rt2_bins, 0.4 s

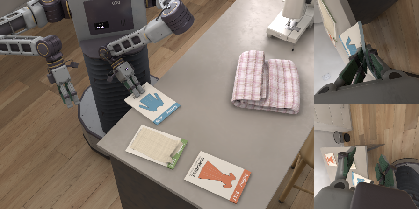R 542 -203 183, 47 16 -86, -81 -31 -50, 67. L 391 73 10, 63 44 -64, -52 -36 -77, 9. Camera 1659 25 1352, -66 7 -75, 16 99 -5

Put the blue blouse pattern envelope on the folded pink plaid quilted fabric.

0 128 128 128 128 128 128 103 130 129 132 127 128 128 243
